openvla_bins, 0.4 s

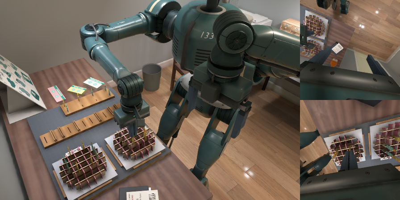R -60 115 851, -1 75 66, -83 36 -43, 2. L 144 41 560, 0 77 64, 69 47 -56, 110. Base. Camera 771, 0 -77 -64

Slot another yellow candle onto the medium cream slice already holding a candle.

128 132 132 128 128 128 0 128 128 128 128 128 128 255 128 128 128
